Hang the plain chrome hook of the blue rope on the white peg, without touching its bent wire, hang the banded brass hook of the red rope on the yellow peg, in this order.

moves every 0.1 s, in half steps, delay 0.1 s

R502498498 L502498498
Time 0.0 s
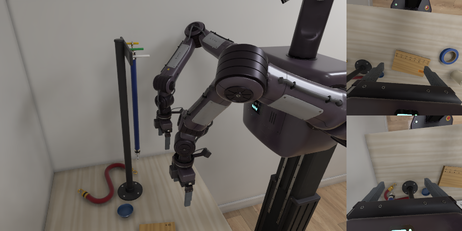C528 R492661482500600500531500405110e527543528 L513661404500600500531500405110e535533360

B498500496
R504498500 B494502487
B489504473
B484506460
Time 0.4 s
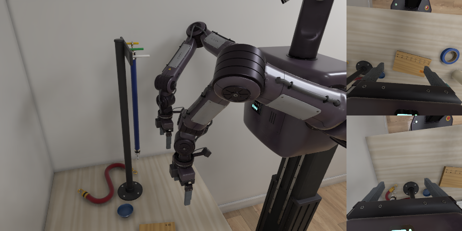C528 R497661487501600500527500404110e535544531 L514661407501600500527500404110e536533362

B479507449
B475509440
B472510433
B470511429
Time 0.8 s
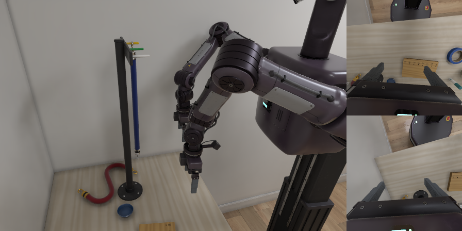C528 R523661504500600500510500400110e567544541 L525661424500600500509500400110e538533375

B469511426
L502500496 B470512426
B471511429
B473510435
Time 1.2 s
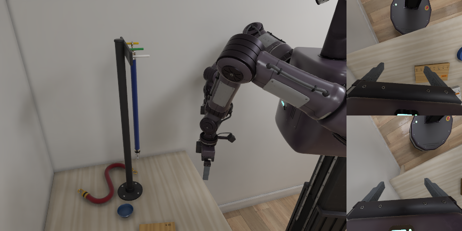C528 R553661518500600500490500401110e598543545 L540661438500600500489500401110e542533386

B476509443
B480507452
B485505463
B490503476
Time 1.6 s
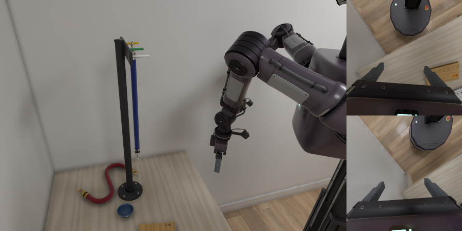C528 R581661524500600500473500404110e632543544 L554661448500600500473500404110e548533398

B495502489
hold
hold
hold
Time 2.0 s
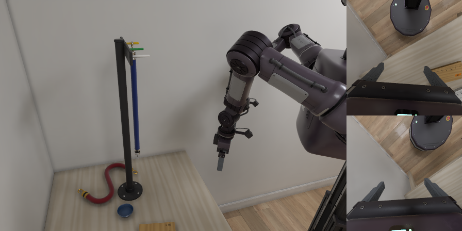C528 R586661525500600500470500404110e640543542 L557661449500600500470500405110e550533400

hold
hold
L496490502506496500460
L485480507514492501460
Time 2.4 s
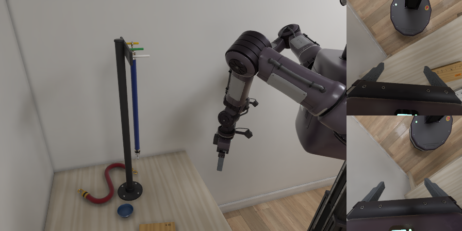C528 R586661525500600500470500404110e641544542 L556660450500600501471501404110e549533399

L473466514524486504460
L465454520532480504500
L460446525538476503464
L456440529542472501500
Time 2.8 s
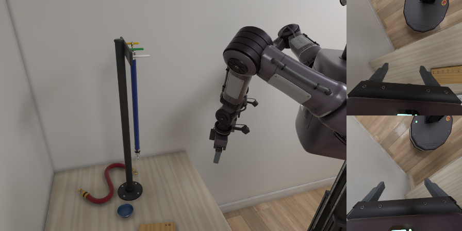C528 R586661525500600500470500404110e640543542 L550653454497598520482519403079e546529390

L456436527542470499500
L454436527542470497500
L454438527540468497500
L456438525540468495500
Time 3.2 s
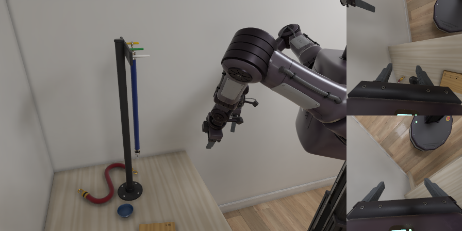C528 R586661525500600500470500404110e641544542 L539639460490587548504549413064e541528372

L456438525541468493500
L456440523541466493500
L456440521541466493500
L456438521541468491500
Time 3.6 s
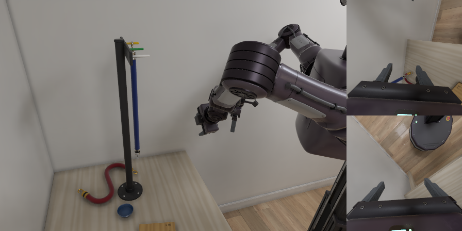C528 R586661525500600500470500404110e641544542 L530625466479570568528571436064e539531358

L456440521539468489500e494524472
L455440519539466489500e495520482
L457440517539466489500e493526483
L457440517539468489500e493530487
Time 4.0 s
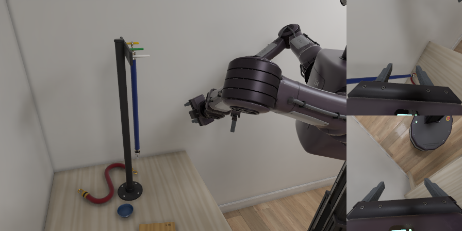C528 R586661525500600500470500404110e641544542 L519612471465550579547583468064e538536351

L457440515539468489500
L457440515539466489500
L459442515539468487500
L459444513539468487500
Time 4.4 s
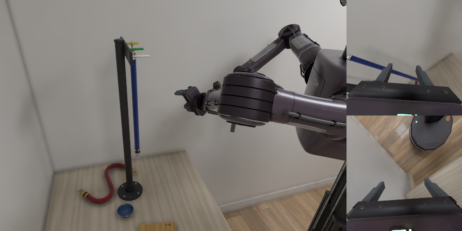C528 R586661525500600500470500404110e641544542 L508598476446528580559580511064e536543350

L457444511539468487500
L457442511539468487500
L459442511539466487500
L459444509539466487500
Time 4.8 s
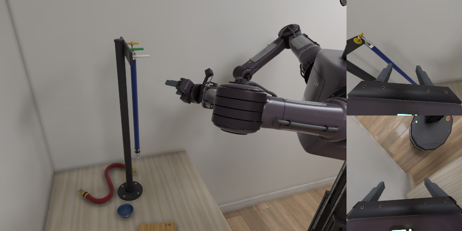C528 R586661525500600500470500404110e641544542 L499587479432515572560567544064e535548353

L459446509539468487500
L459446509539468487500
L459446507539466487500
L459446507539466487500
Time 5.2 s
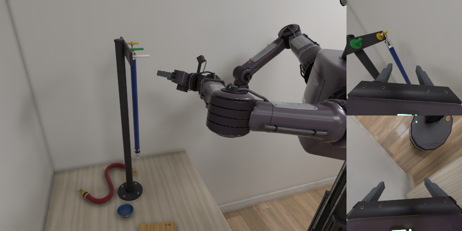C528 R586661525500600500470500404110e641544542 L488574482415503552549539578064e533557363

L462448505539468489500
L464450505537468489500
L468454504533470490500
L474462502529474492500
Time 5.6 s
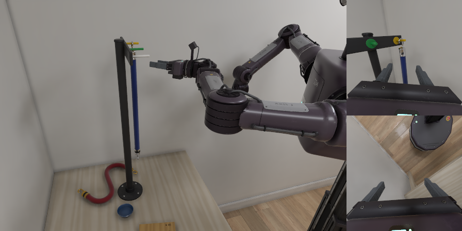C528 R586661525500600500470500404110e641544542 L480563484405500530530511595064e535561376

L482470501520482495500
L490480497512488497500
L496490496506494498500
L500496496
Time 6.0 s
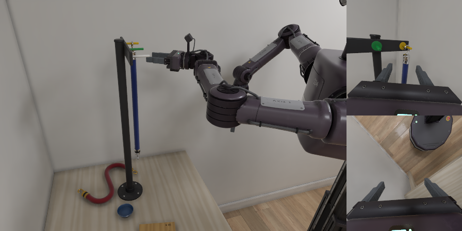C528 R586661525500600500470500404110e641544542 L476559484402500521521500598064e536562382

hold
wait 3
L504496494
L505496492
hold
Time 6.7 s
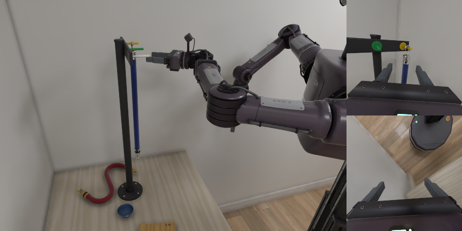C528 R586661525500600500470500404110e641544542 L477559484402500521521500598064e536561382

hold
hold
L490500503
L473500512
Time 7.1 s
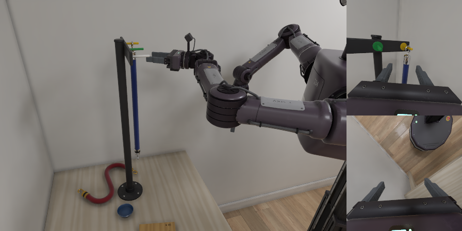C528 R586661525500600500470500404110e641544542 L476559484402500521521500598064e536561382

L457502519502498500500
L446502522
L442502520
L443500512
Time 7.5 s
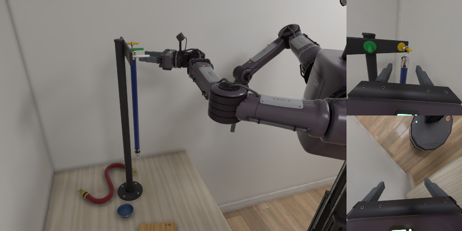C528 R586661525500600500470500404110e641544542 L467560488402500519519499598064e538562388

L454498505
L466496502
L474496502
L478498500
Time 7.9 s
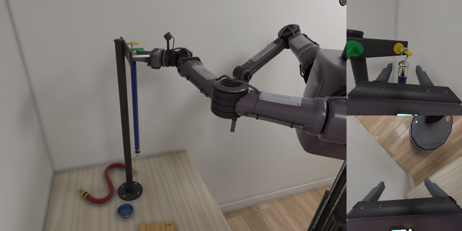C528 R586661525500600500470500404110e641544542 L456560491402500519519499598064e541562394

L488498499
hold
hold
hold
